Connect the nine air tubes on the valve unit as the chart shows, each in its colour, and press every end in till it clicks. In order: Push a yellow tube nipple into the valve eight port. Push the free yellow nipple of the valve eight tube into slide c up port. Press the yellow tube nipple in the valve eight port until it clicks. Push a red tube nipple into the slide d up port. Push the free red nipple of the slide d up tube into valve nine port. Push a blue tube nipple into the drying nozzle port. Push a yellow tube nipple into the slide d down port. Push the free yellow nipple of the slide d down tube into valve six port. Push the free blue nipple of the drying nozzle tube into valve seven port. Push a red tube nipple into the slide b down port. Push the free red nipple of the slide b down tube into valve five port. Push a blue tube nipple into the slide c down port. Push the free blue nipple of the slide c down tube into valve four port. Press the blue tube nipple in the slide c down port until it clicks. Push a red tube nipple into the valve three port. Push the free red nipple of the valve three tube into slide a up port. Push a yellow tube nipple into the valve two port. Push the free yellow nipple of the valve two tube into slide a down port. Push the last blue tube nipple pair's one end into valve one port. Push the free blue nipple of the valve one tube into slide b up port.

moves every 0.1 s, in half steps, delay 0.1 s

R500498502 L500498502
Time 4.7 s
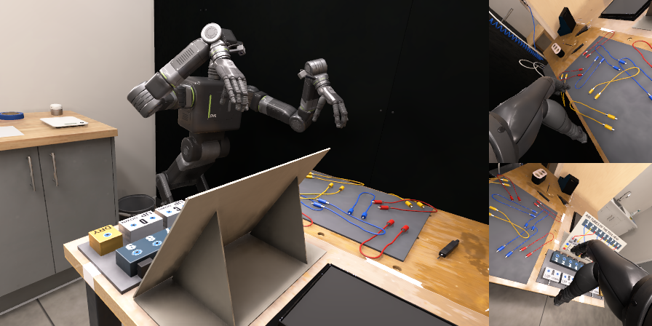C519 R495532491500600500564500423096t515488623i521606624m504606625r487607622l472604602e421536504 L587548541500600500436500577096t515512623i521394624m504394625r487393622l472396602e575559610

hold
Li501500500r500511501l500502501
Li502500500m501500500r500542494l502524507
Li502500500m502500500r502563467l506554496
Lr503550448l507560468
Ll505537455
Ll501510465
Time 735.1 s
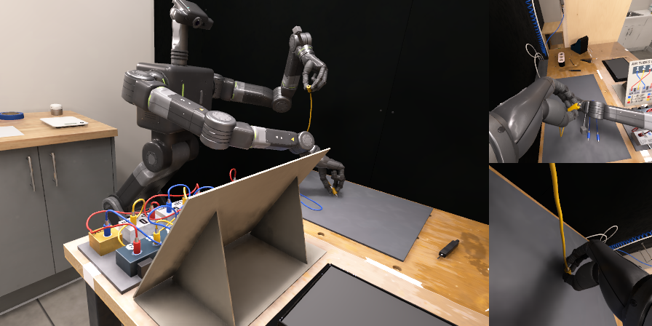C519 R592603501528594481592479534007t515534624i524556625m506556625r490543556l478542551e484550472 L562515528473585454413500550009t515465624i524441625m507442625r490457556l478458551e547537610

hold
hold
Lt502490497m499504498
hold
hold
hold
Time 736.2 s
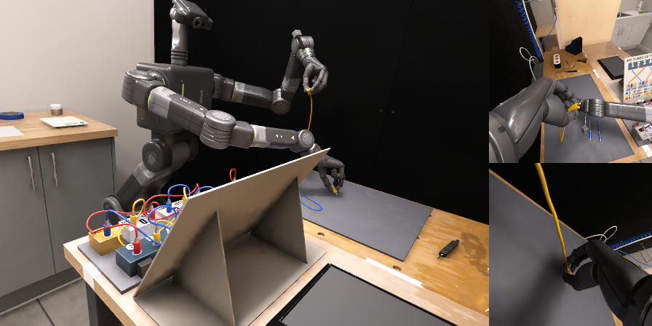C519 R592601502529594481592479534007t515534624i524556625m506556625r490543556l478542551e484550471 L563519528471585457419503559009t515465624i524441625m506442624r490457556l478458551e547539611

R498474498 L506536500498538488500
R496470498 L506538502496538488500
R496468494500502500500 L504538500496538488500
R494468492502502502500 L504536500498538490500
R492468488504504502500 L504536500498538490500
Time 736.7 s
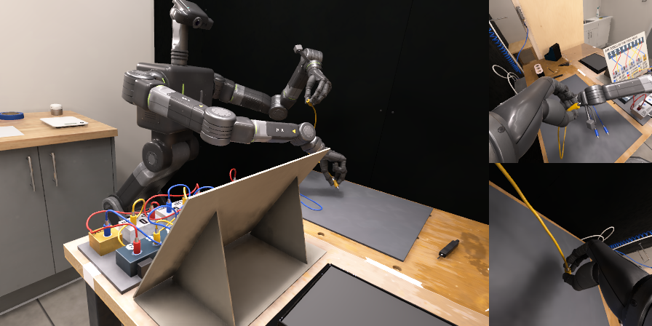C519 R592594501528594481592479533007t515534624i524556625m506556625r490543556l478542551e484547470 L565529529467587465444511582009t515465624i524441625m506442624r490457556l478458551e545547613

R490470484504504502500 L506538500498538488500
R490472480504506504500 L504538500498538488500
R488474480506506504500 L504536500498538488500
R488474478506506504500i498493498m500495498 L504536500498536488500
R488476476506506504500 L504536500498538488500
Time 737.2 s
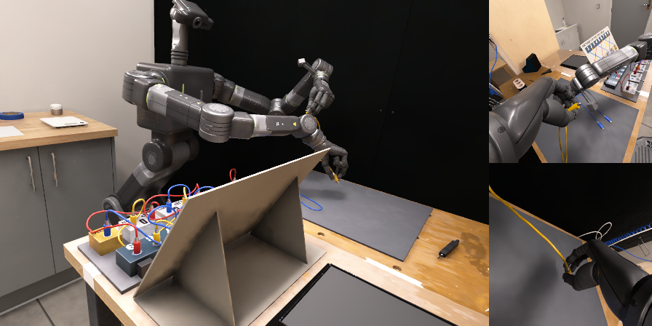C519 R590588497525596484594480528007t515534624i524556625m506556625r490543556l478542551e483543466 L567539529465590475475517595009t515465624i524441625m506442624r490457556l478458551e544551610

R488476476506506504500e494484484 L504536500498538488500
R488476476506508502500e494484484 L504536500498538488500
R488478474506508504500 L504536500498538488500
R488478476508506504500 L504534500498538488500
R488478474508506504500 L504536500498538488500
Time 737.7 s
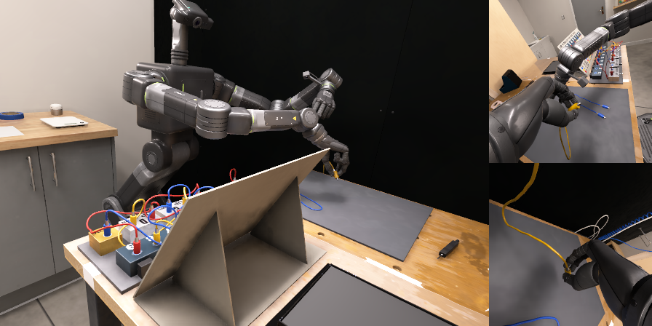C519 R587582491521597488596482521007t515534624i524556626m506556625r490543556l478542551e481540462 L569549530467593484510520597009t515465624i524441625m506442624r490457556l478458551e544553606

R486478474506508504500 L504536500498538488500t500490497i499505499m500503499
R486480476506508504500 L504538500498538488500
R486480474508508504500 L504538502498538488500e506482480
R488480474508508504500 L502536502498538488500e508476484
R488478476506506504500 L504536502498538488500e508472484
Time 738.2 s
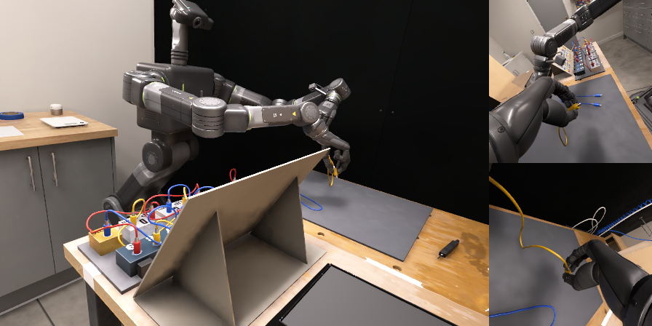C519 R584578485517598493598484513007t515534624i524556626m506556625r490543556l478542551e479538457 L571559530473596492544519588009t515465624i524441626m506441625r490457556l478458551e545551599

R488478476506506504500 L504536502498538490500e504474478
R486478474506508504500 L504538502498538488500e502478472
R488480476506508502500 L502538500498538488500e502478472
R488484478506506502500 L502538500498536488500e502480470
R488486480506504504500 L504540502498538488500e500482464
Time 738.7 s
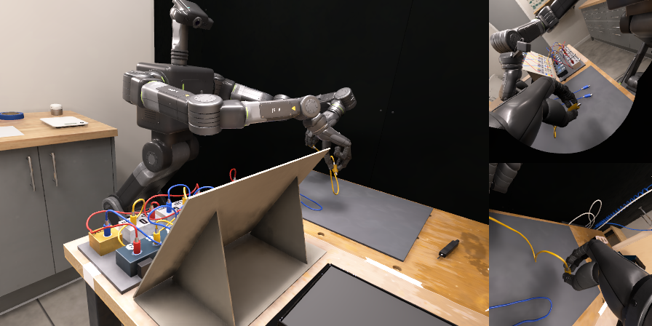C519 R582573479514599497599486506007t515534624i524556626m506556625r490543556l478542551e477536454 L573570531481598498572515568009t515465624i524441626m506441625r490457556l478458551e546545594

R490482482506504504500 L504538502498538488500
R490486482504506502500 L502542504498538488500
R492486484504506502500 L502542502498538488500
R492486486504504502500 L502544502498538488500
R492486486504504502500 L502544502498538488500
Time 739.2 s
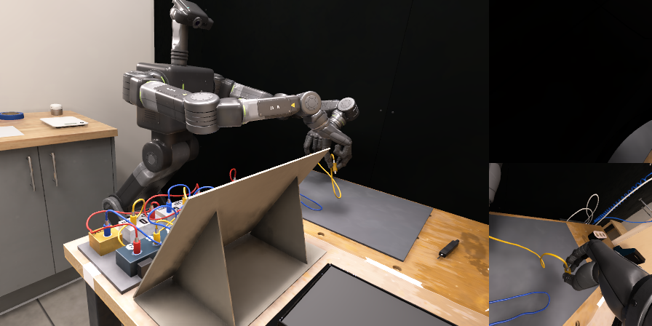C519 R580570475511599501599489502007t515534624i524556626m506556625r490543556l478542551e475535452 L575581532491600501592508539009t515465624i524441626m506441625r490457556l478458551e545543586

R492488486 L502548504498538488500
R492490490502504502500t500513495 L502552504498536490500
R492490490504504502500 L502560504498528492500
R494490490 L500564502498518494500t502491497i499505498
R494490490502502502500 L498560502500510496500
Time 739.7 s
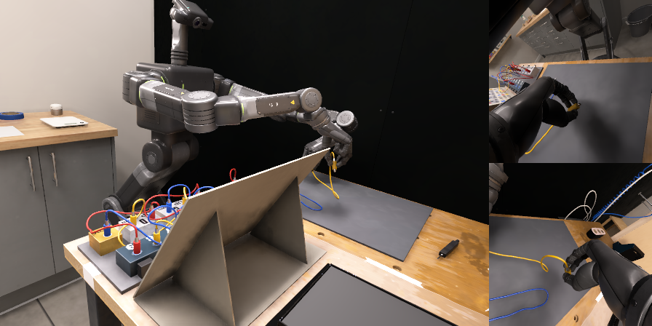C519 R578568471510599504600491498007t515534624i524556626m506556625r490543556l478542551e474534451 L576595532499600500599501511009t515465624i524441626m506441625r490457556l478458551e542544578

R494492494502502502500 L496548502500504498500t502493498i499504499m500503499
R496494496 L496524500t500498500i500501500m500501500
Lt499500500i500499500m500499500
L496494500t499501500i500499500m500498500
L496488502t500502500i500498500m500498500
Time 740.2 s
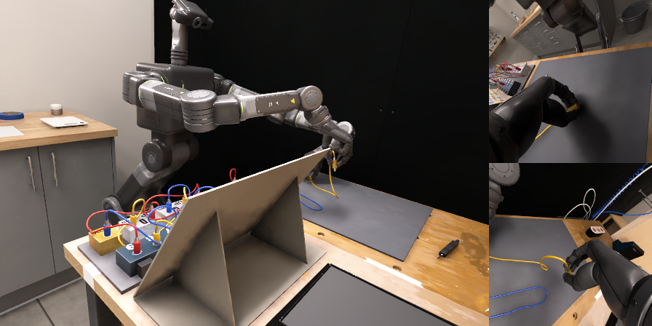C519 R578567470509600505600492497007t515534624i524556626m506556625r490543556l478542551e473533450 L577604532500600500600500508011t515466625i524440626m506441625r490457556l478458551e540546574

L496462502t500502500i500497500m500497500
L496438502500496500500t500502500i500497500r500501501l500501501
L496436500500482498500t500507500i500493500m500493500r500501502e516484540
L496454498500468496500t500509500i500491500m500491501r500502506l501502505
L496472498500462496500r500501504l501501504
